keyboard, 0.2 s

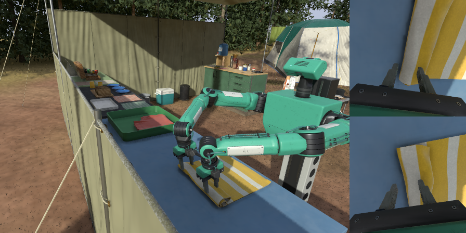R 80 602 933, 16 98 9, 84 -18 51, 47. L 177 602 763, 16 98 9, 85 -18 50, 43. Base. Camera 670, 1 34 94, 100 -3 0

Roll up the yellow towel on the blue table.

R> d1 f18 x4 L> a1 f18 l1
